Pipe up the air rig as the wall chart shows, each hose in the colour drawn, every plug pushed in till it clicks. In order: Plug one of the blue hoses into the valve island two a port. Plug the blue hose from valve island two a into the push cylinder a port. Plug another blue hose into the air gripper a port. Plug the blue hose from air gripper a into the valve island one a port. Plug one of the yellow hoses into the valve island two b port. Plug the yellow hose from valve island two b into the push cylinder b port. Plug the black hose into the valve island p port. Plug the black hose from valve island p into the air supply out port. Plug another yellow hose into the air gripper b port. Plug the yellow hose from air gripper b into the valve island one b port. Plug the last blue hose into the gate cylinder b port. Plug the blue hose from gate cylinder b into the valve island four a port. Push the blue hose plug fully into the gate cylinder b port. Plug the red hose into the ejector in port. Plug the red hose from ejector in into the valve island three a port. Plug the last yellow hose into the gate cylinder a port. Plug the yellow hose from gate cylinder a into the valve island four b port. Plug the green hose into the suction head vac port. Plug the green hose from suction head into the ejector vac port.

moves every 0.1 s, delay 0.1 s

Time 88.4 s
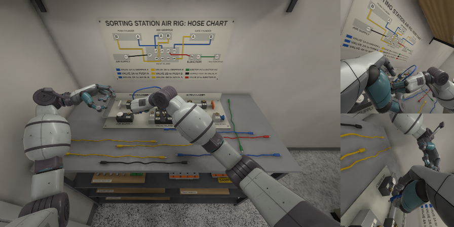C545 R457638391483580558401485492000t520549652i535572655m509561653e573637298 L425611374588542477469514406035t524480640i523403641m508446593e397645266 E500545

R500496506494517504500t503518494i497487496m499494497e496500502 L483509483501493517500
R500494507495517504500t503520492i497486495m499493496e498496506 L483508483501493517500
R501494508495518504500e498494507 L483507483502492518500
R501497508494518504500e497494507 L484510483502492517500
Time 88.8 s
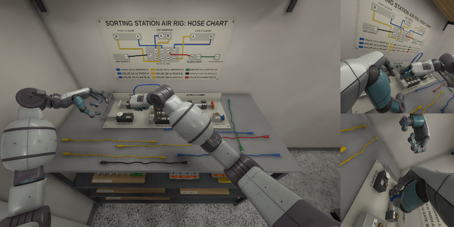C545 R458636393492584554404480517000t520549652i535572655m509561653e572636299 L418616367577562487476509403035t524480640i523403641m508446593e388644256 E500545

R501496508494518504500t504521492i496485495m499493496e496493508 L484509484501493517500
R500496508495517503500e490497505 L484511484501493517500
R501497509495517503500e483502501 L479515483501493517500
R500498509494518504500e483501503 L474520481501493517500
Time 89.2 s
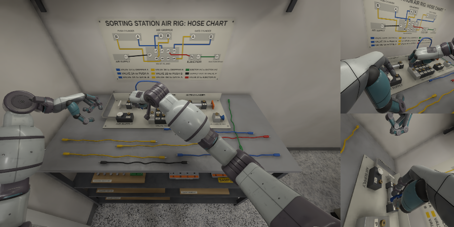C545 R458635397501588547412478543000t520549652i535572656m508560652e570634302 L410621361560580496485506401035t524480640i523403641m508446593e380643245 E500545

R500497510494518504500e488495508 L468524481501493516500
R500497511494517503500e486494508 L466529481501494516500
R501498519496515503500e483494508 L467529483501494515500
R502500529497511502500e482492509 L470526485501495513500
